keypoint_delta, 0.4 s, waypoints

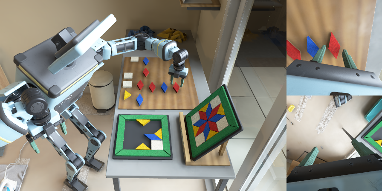R -358 737 561, 0 100 0, 67 0 74, 110. L 216 938 1162, 0 100 1, 92 0 -40, 54. Base. Camera 988, 0 67 74, 100 0 0

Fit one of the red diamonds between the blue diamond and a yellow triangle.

R500500500 L500519502500499498500499498 B500500500
